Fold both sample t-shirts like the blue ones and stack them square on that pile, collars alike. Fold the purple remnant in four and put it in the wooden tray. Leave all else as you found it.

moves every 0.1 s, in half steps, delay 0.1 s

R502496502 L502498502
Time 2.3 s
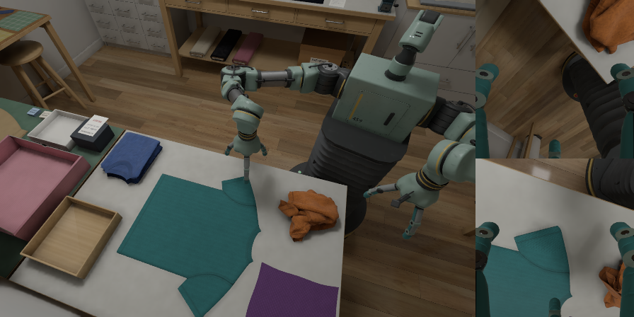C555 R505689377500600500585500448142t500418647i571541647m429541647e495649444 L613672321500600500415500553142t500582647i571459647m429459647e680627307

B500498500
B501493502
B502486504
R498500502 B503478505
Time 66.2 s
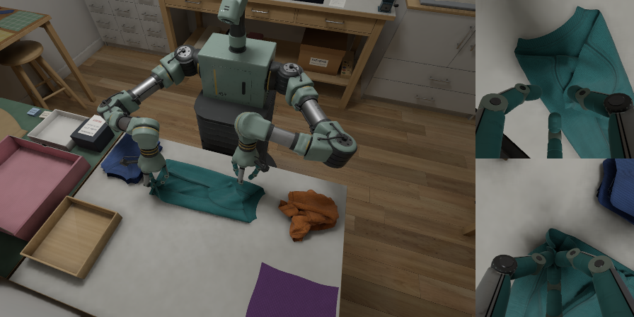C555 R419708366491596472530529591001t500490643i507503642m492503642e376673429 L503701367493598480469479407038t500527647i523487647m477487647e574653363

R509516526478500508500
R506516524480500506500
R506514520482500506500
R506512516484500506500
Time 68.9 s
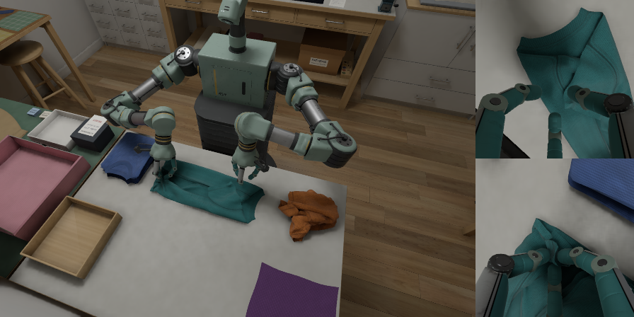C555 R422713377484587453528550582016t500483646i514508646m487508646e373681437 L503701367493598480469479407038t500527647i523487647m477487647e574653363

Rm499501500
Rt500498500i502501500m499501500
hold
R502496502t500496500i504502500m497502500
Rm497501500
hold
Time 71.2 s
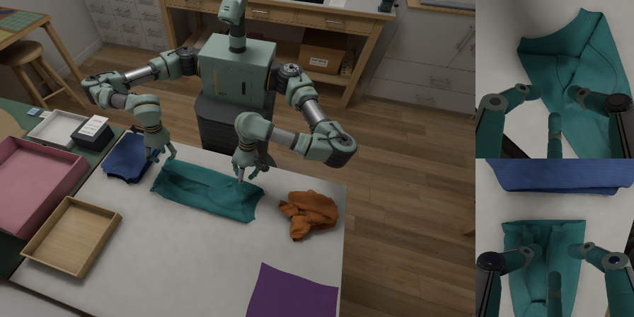C555 R426694389498600496576504565038t500473647i523513647m477513647e372648432 L503701367493598480469479407038t500527647i523487647m477487647e574653363

hold
hold
hold
B500500495
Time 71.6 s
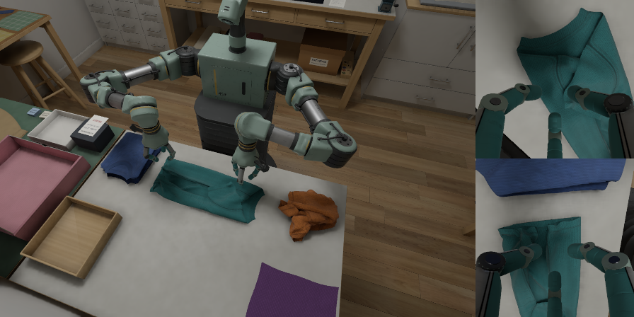C555 R426693389499600500581500559038t500473647i523513647m477513647e372646432 L503701367493598480469479407038t500527647i523487647m477487647e574653363

B500499482
B500498464
B500498448
R496498504 B500498438
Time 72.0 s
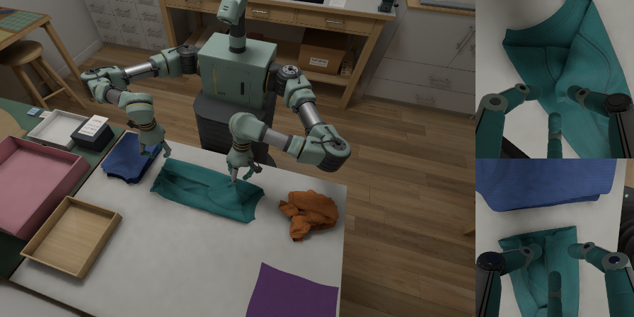C555 R420693394499600500584501554038t500473647i523513647m477513647e370646438 L495701367491598481463479410038t500527647i523487647m477487647e568653359

B500497435
B500497441
B500498453
B500499471
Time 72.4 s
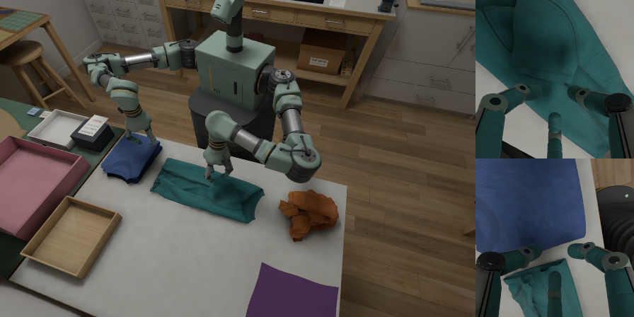C555 R405694410500600500593500538038t500473647i523513647m477513647e364646463 L474701371489598483447479418038t500527647i523487647m477487647e545653350

L504498500500500500500
hold
R504496500500500500500
hold
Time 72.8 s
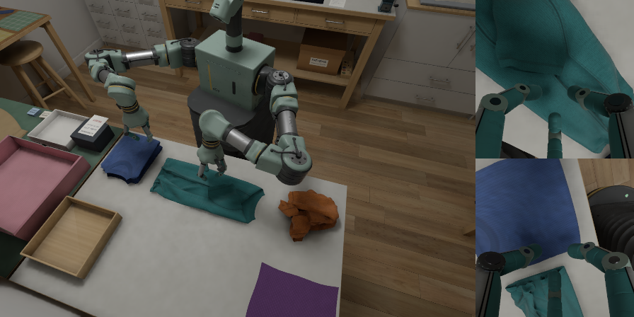C555 R403693414499600500594500535038t500473647i523513647m477513647e363646470 L471701372488598483445479419038t500527647i523487647m477487647e538653348

hold
hold
hold
hold
R504498500500508500500 L496496496502498500500
